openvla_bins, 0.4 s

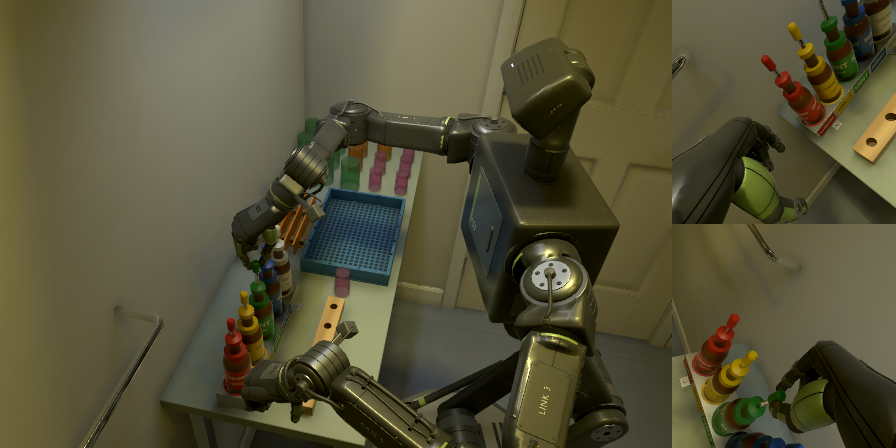R -160 76 1110, -8 77 63, -92 19 -34, 3, tips 15 33 125, 16 58 126, 7 45 64, -10 41 58, -21 41 53. L -102 310 965, -1 77 64, 84 35 -41, 41, tips 15 -8 125, 15 -85 125, 6 -43 75, -10 -41 66, -21 -39 59. Base. Camera 1021, 2 -77 -64

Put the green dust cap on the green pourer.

128 132 132 128 128 128 0 128 128 128 128 128 128 128 128 128 128 128 128 128 128 128 128 128 128 128 128 128 110 128 128 128 128 128 128 128 128 128 128 128 128 128 128 128 128 128 128
